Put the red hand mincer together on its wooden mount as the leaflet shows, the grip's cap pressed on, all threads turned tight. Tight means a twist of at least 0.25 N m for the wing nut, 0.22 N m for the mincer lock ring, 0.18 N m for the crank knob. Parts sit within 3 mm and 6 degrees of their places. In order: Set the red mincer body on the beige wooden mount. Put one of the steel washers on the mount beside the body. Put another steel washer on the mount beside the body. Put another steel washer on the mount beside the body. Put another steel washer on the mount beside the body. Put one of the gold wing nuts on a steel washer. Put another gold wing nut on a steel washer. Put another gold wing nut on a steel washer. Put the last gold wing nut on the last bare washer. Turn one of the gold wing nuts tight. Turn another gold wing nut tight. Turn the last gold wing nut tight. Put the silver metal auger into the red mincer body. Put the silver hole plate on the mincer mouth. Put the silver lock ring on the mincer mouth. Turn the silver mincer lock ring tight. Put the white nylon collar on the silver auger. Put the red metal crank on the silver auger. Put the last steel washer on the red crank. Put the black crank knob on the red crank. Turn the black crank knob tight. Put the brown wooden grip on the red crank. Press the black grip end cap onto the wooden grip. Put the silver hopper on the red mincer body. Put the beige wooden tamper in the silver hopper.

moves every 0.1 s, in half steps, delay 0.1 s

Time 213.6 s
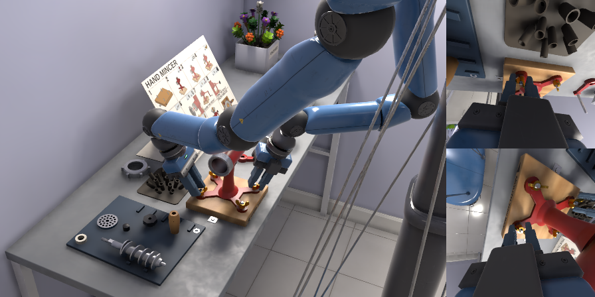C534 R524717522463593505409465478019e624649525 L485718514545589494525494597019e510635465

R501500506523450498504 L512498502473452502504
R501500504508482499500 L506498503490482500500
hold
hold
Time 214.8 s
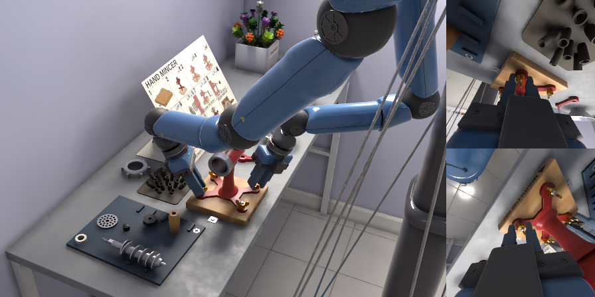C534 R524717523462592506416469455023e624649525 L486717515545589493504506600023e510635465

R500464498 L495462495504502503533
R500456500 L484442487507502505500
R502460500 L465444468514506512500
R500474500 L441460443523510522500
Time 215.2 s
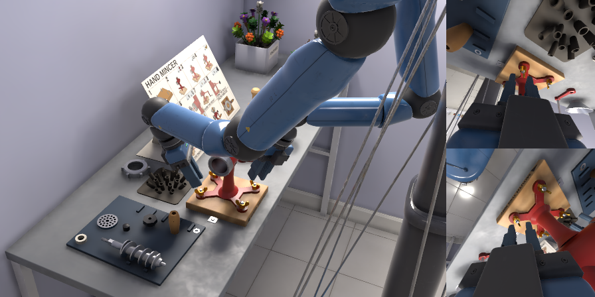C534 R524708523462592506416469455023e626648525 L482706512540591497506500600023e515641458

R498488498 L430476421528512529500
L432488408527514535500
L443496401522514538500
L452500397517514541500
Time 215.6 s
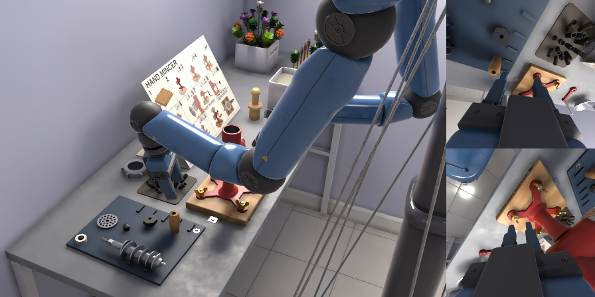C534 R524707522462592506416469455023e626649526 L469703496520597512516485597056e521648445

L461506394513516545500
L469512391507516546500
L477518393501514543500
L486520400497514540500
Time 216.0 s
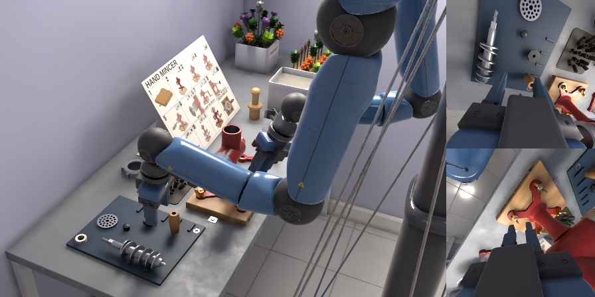C534 R524707522462592506416469455023e625649525 L461704472490598520533484593056e538654430

L492520415494512536500
L497518435491510527500
L501514458493506519500
L502508478496504512500
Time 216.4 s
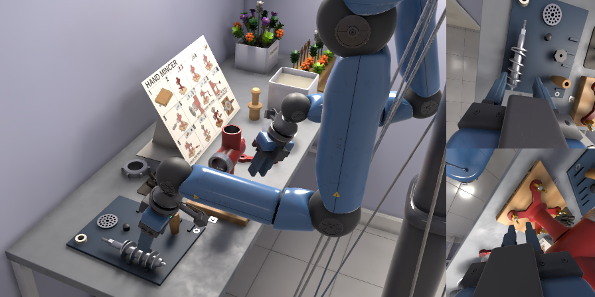C534 R524707522462592506416469455023e626649525 L460709455468593518543498590056e556654423

L500502490
hold
hold
hold
hold
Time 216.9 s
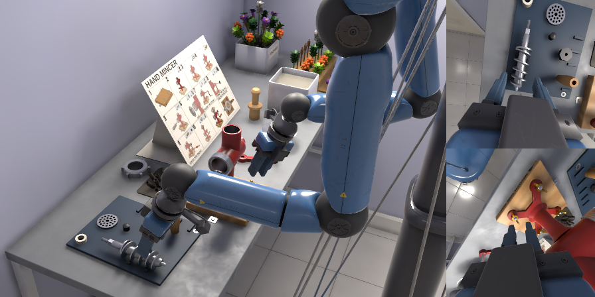C534 R524707522462592506416469455023e625649526 L460709453466593517544499590056e557654422

hold
L500514500498500500500
L498530500
L498538500
L498540500
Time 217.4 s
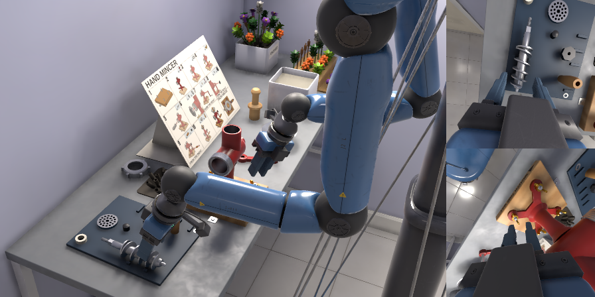C534 R524707522462592506416469455023e625649526 L460713453467593516544500590056e556654423

L500538498
L500534498
L500524500
L500512500
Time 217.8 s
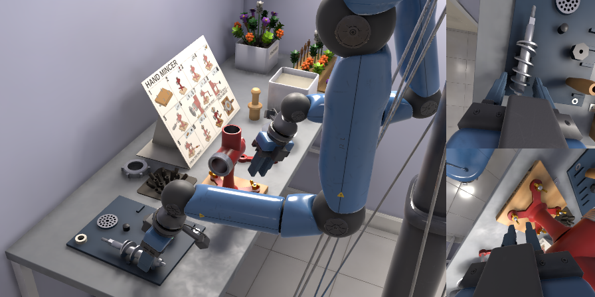C534 R524707522462592506416469455023e625649526 L460721453467593516544500590056e555654423

L500504500
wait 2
L500500500500500500460
L500500500500500500460
L500498500500500500460
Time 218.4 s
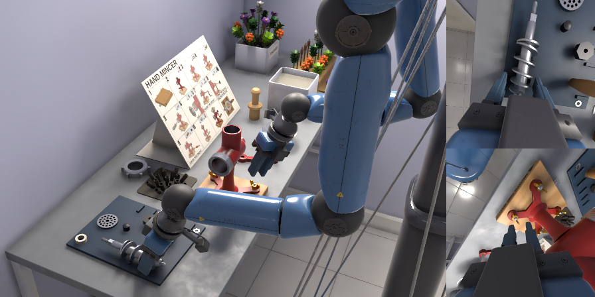C534 R524707522462592506416469455023e625649526 L460723453467593516544500590056e555654423

hold
L500500500500500500460
L500500500500500500490
L500500500500500500490
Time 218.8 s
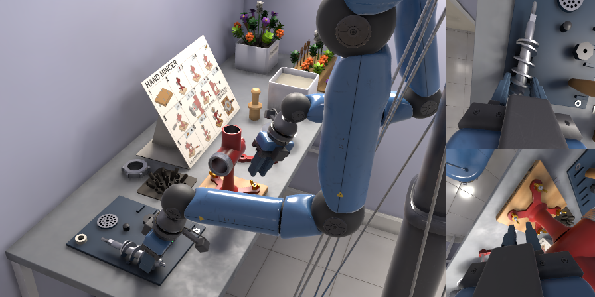C534 R524707522462592506416469455023e625649526 L460723453467593516544500590042e555654423

L500500500500500500490
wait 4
L500486500
L500468500
L500440502500502502500
L504422503499506504500
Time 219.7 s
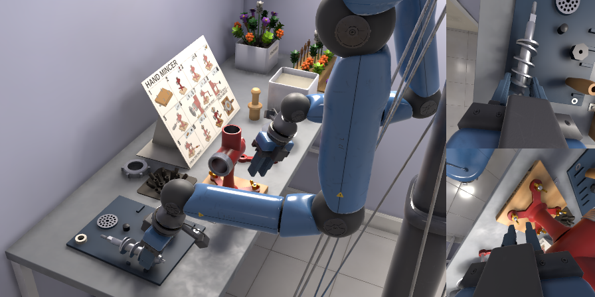C534 R524707522462592506416469455023e625649526 L460718453467593516544500590042e555654423

L511430508499524508500
L520450513496546512500
L526464516495556515500
L527470519495558515500
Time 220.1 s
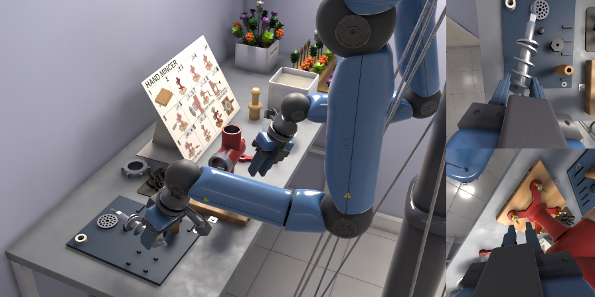C534 R524707522462592506416469455023e625649526 L463704456466591524569507572042e561654421

L527474519495560515500
L528476517495560515500
L528476517495560517500
L528474517495560517500
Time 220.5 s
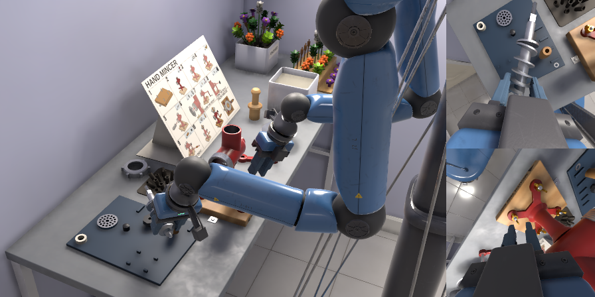C534 R524707522462592506416469455023e625649526 L469700459469589534591517539042e564653421

L530474517495560515500
L530474517495560515500
L530474515495558515500
L530476517496556513500
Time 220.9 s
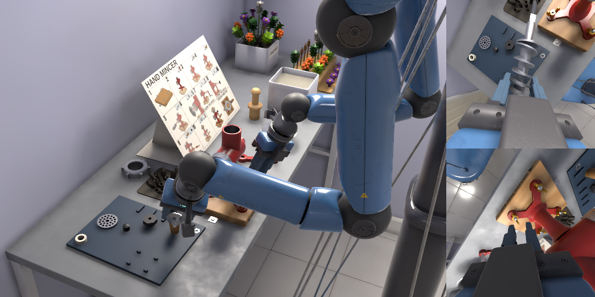C534 R524707522462592506416469455023e625649526 L475694463476587543595529493042e567653421

L529480521498546512500
L526486527498534510500
L526490539499520504500
L525494547502508500500
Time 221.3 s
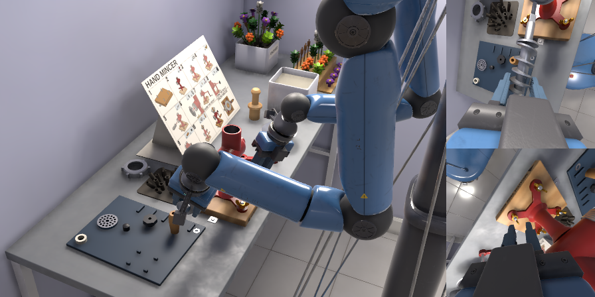C534 R524707522462592506416469455023e625649526 L482691470484587547585536462042e567653419

L524496551502502500500
L524498551
L522498548
L521498544
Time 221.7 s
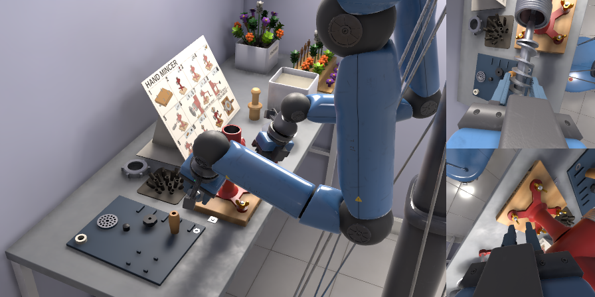C534 R524707522462592506416469455023e625649526 L487691481484587547585536462042e566653415

L515496529
L508496515
L503496507
hold
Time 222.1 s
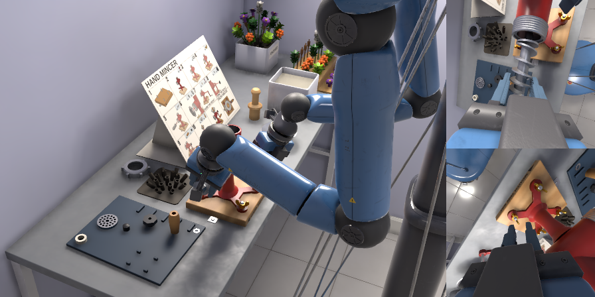C534 R524707522462592506416469455023e625649526 L489691486484587547585536462042e564653414

hold
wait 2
L504494503504500501500
L505494507
L507496509
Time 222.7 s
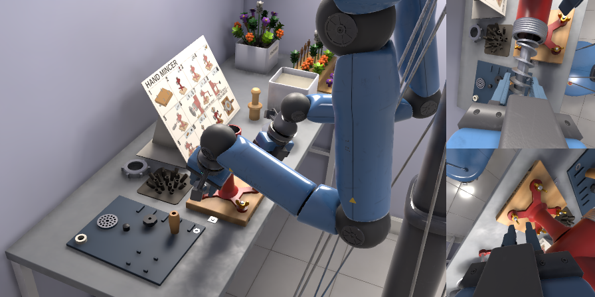C534 R524707522462592506416469455023e625649526 L489691486484586548585537462042e565653414

L505496509
L503498509
L503498509
L503498507
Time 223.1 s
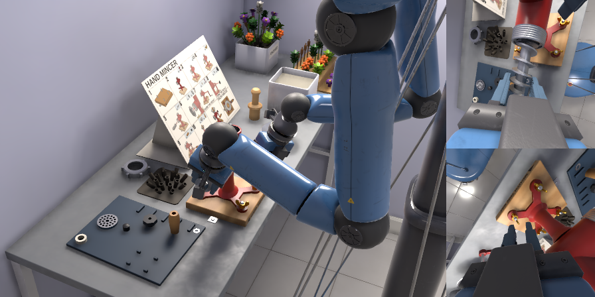C534 R524707522462592506416469455023e625649526 L490691488484586548585537462042e564653414

L505496507
L505496507502500500500
L503496505
hold
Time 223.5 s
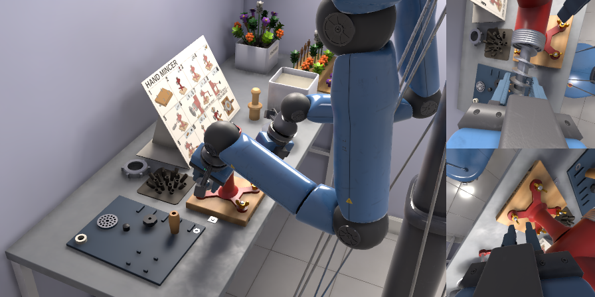C534 R524707522462592506416469455023e625649526 L491691490484586548585537462042e564653414

hold
hold
L505498509
L511498520
L517496533
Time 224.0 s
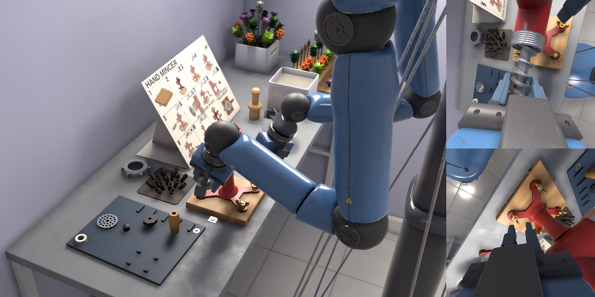C534 R524707522462592506416469455023e625649526 L492691491484586548585537462042e563653413

L518496539
L516496537
L513496529
L509496518
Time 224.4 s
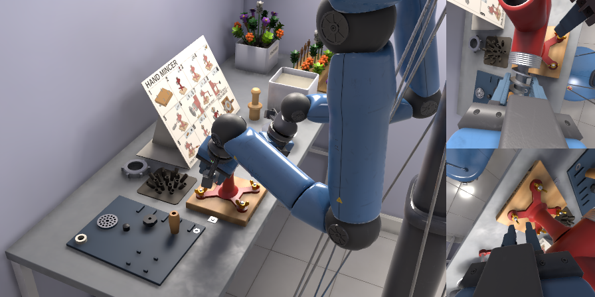C534 R524707522462592506416469455023e625649526 L495691498483586548585537462042e560653414

L507496509
hold
hold
hold
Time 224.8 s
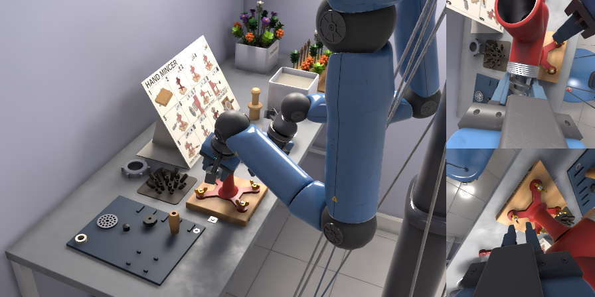C534 R524707522462592506416469455023e625649526 L496690501484586548585537462042e559653414

L500500500500500500510
hold
hold
hold
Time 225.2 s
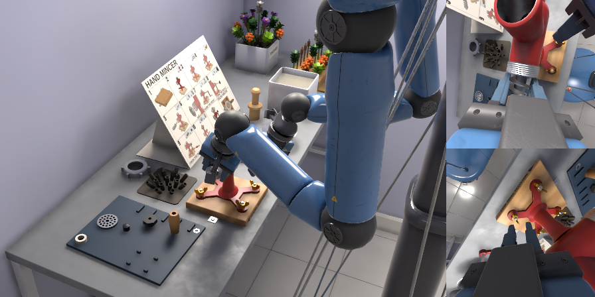C534 R524707522462592506416469455023e625649526 L496690501484586548585537462052e558653414

hold
hold
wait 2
L497500491
L491500480
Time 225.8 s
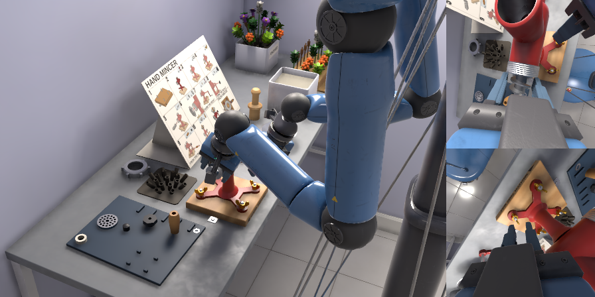C534 R524707522462592506416469455023e625649526 L496691500484586548585537462052e559653414

L485500467
L481500456
L480500452
L481500458
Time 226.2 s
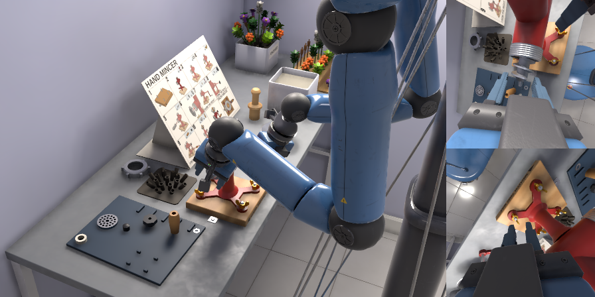C534 R524707522462592506416469455023e625649526 L493691493484586549585537462052e562653413

L484504473
L490508488
L496506497
L500502500
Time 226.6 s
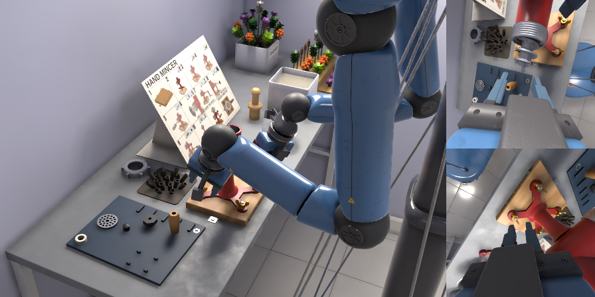C534 R524707522462592506416469455023e625649526 L490692488484586549585537462052e564653414

hold
L500500500500500500460
L500500500500500500460
L500500500500500500460
hold
L500500500500500500460
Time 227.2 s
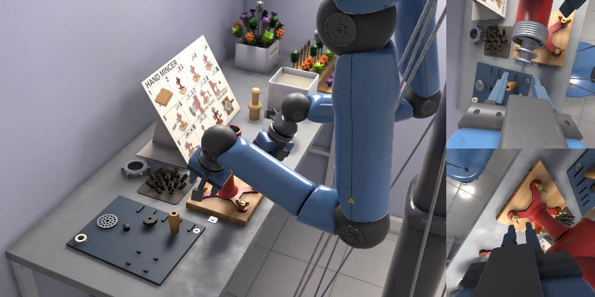C534 R524707522462592506416469455023e625649526 L490692488484586548585537462043e564653414

L500500500500500500472
hold
hold
hold
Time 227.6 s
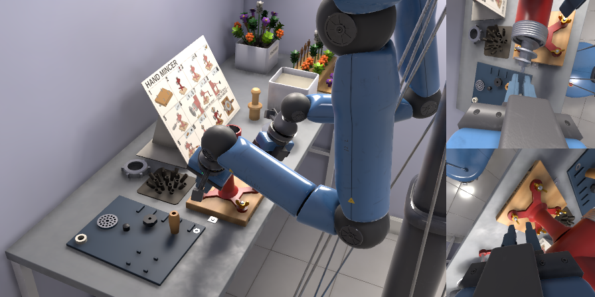C534 R524707522462592506416469455023e625649526 L490692488484586548585537462012e564653414

hold
L503498505
L506498513
L509500522
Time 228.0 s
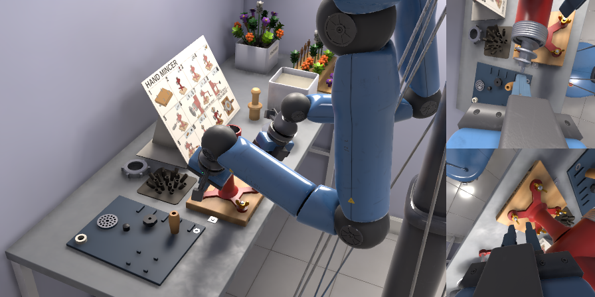C534 R524707522462592506416469455023e625649526 L490692489484586548585537462000e564653414

L512500526
L515498531
L516498535
L515498531
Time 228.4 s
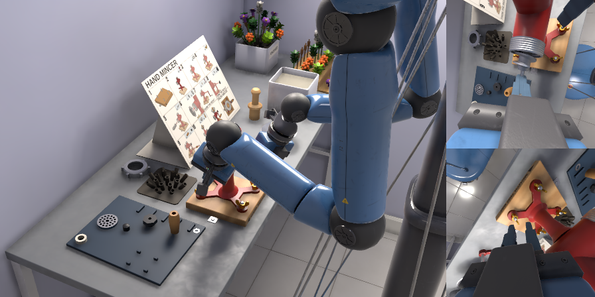C534 R524707522462592506416469455023e625649526 L493692494484586548585537462000e561653414

L514498527
L511498522
L508498515
L503500509
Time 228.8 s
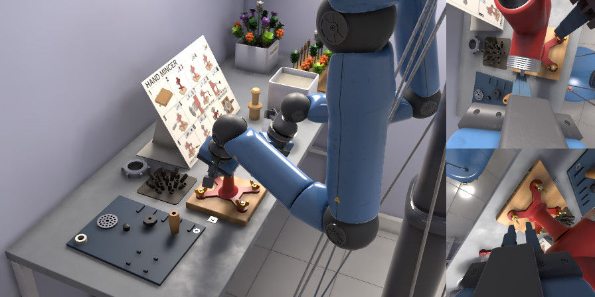C534 R524707522462592506416469455023e625649526 L495692500484586548585537462000e559653414

L501500504
hold
hold
R508490499 L497500491
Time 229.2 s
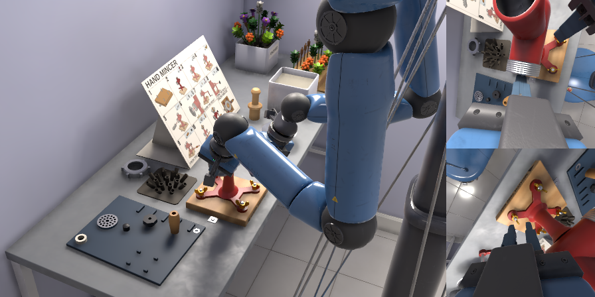C534 R524707522462592506416469455023e625649526 L495692501484586548585537462000e559653414

R517480495 L493500483
R529464487 L489500472
R537450482 L485498467
R537450482 L489498472
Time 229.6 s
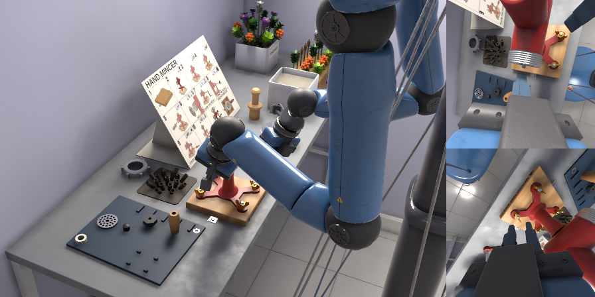C534 R530699520462592506416469455023e631646529 L493692495484586549585537462000e561653414

R533458485 L493500481
R522468489
R513480494
hold
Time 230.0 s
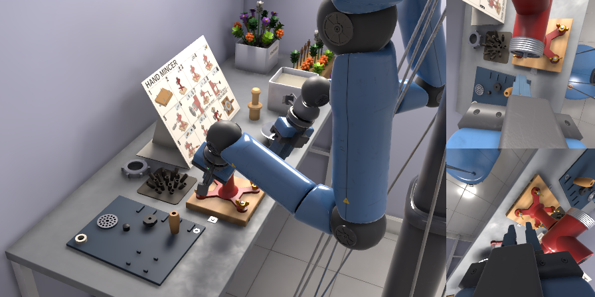C534 R535692518462592506416469455023e634644533 L492692493484586549585537462000e562653413

hold
R500500500
hold
L500500500
R502508500e500510502 L500508500e500510500
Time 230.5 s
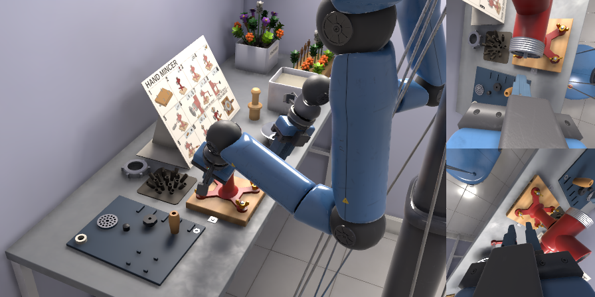C534 R535692517462592506416469455023e635644533 L492692493484586548585537462000e562653414

R500524500e500526502 L500524500e500524500
R500540500e498538502 L500540500e500536500
R500548500e500540500 L500548500e500540500
R500548500e500540500 L500548500e502540500
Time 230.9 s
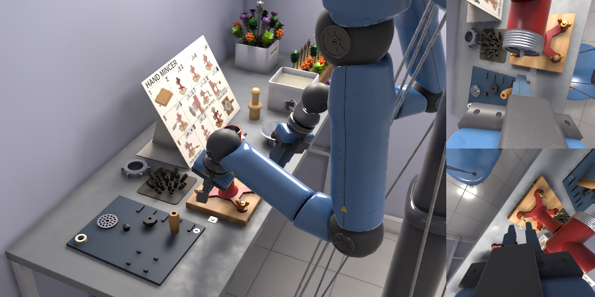C534 R535700517462592506416469455023e635651533 L492700493484586548585537462000e562660413

R500544500e500540500 L500544500e500540500
R500540500e500542500 L500540500e500540500
R500536500e498542500 L500536500e500540500
R500526500e498542502 L500526500e498540502
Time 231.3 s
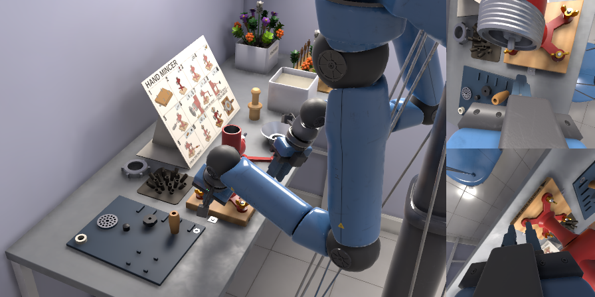C534 R535709517462592506416469455023e635658533 L492709493484586548585537462000e562667413

hold
hold
hold
hold
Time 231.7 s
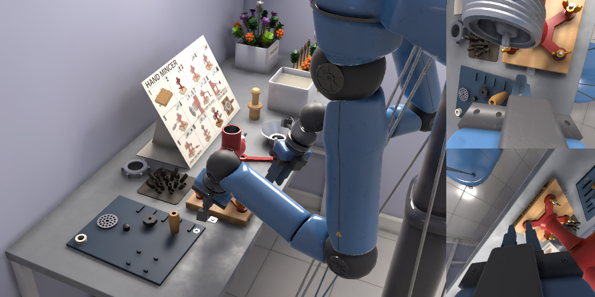C534 R535711517462592506416469455023e635663533 L492711493484586548585537462000e562672414

hold
L487498504498498498540
L470494509497498495540
L443490515493496493540
L419486521489492490540
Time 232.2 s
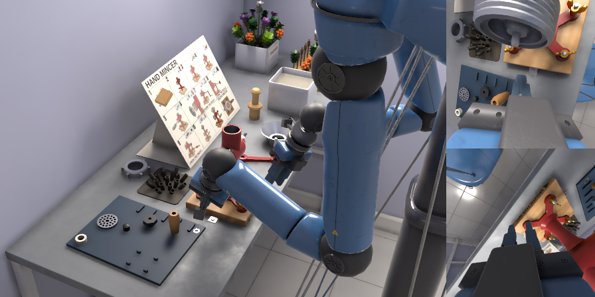C534 R535711517462592506416469455023e635663533 L488710494485587547586535462000e555673420

L403484522488490490540
L394486517488488488540
L389490510486486488540
L388494506486488488500
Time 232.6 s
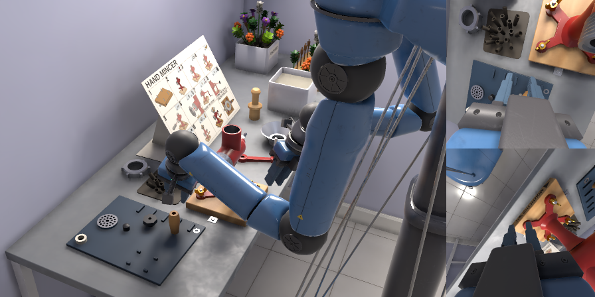C534 R535711518462592506416469455023e635663533 L465707498490592538592523467049e533671435

L389500500486488486500
L390506492486486486500
L399514483488488488500
L411522477490488488500
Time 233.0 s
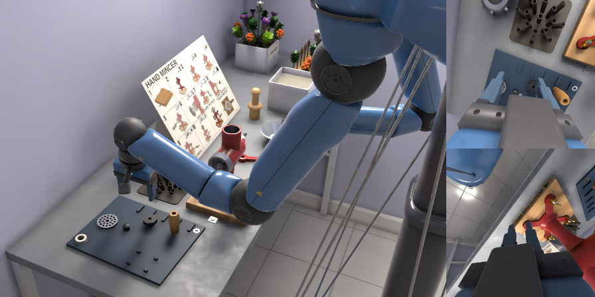C534 R535711517462592506416469455023e635663533 L441708498498596527596510475067e509662445

L431526476491490490500
L453522480493494493500
L476516486495496495500
L489508492
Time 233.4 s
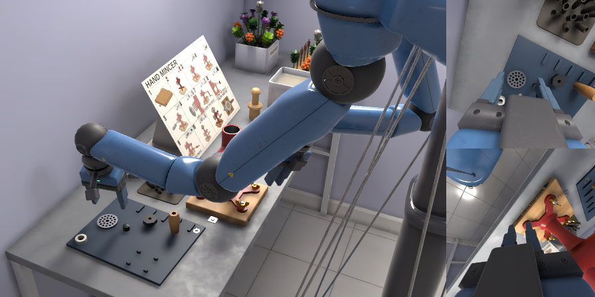C534 R535711517462592506416469455023e635663533 L427712493503598522598501480067e498654448

hold
hold
hold
hold
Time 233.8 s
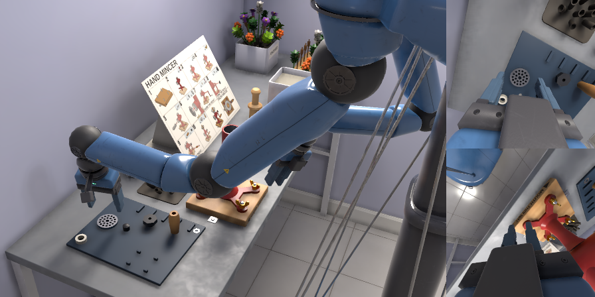C534 R535711517462592506416469455023e635663533 L426713492504598520598500481067e497653448

hold
L500504498500492500500
L500508498500484500500
L500514498500478500500
L500518498500472500500
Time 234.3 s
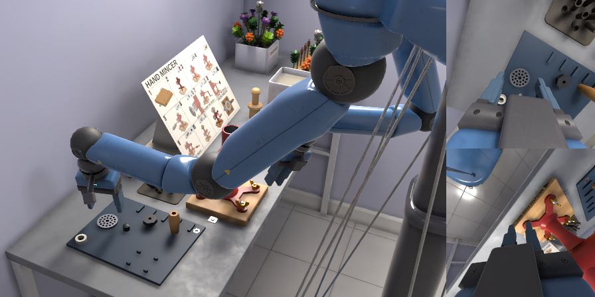C534 R535711517462592506416469455023e635663533 L426715492502598521599500489067e498654447

L500526498500474500500
L498530500500480500500
L498532500500488500500
L500530500
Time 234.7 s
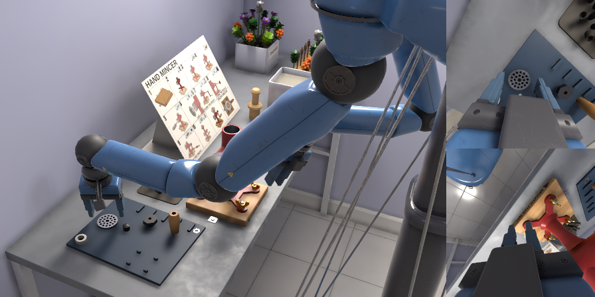C534 R535711517462592506416469455023e635663533 L426720492499598521600500505067e499655447

L500520500
L500508500
L500502500
hold
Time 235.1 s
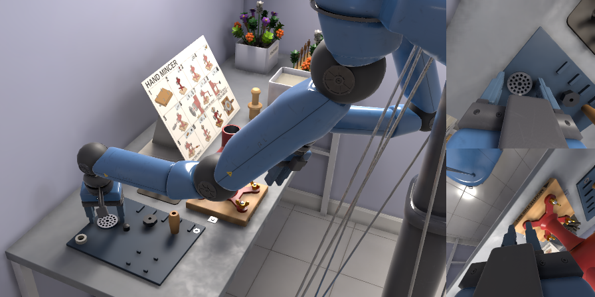C534 R535711517462592506416469455023e635663533 L426725492498598521600500507067e499655447

hold
L500498500500500500460
L500500500500500500460
L500500498500500500460
L500500498500500500460
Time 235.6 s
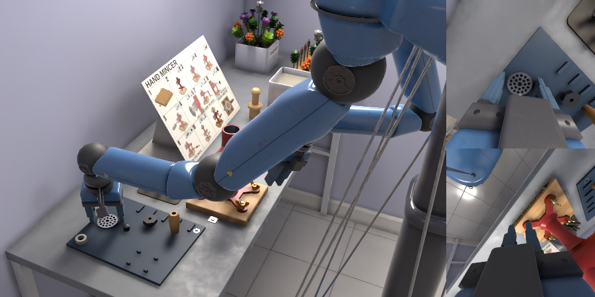C534 R535711517462592506416469455023e635663533 L426725492498598521600500507053e499655447

L500498500500500500490
L500498500500500500490
L500498500500500500490
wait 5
L500484500
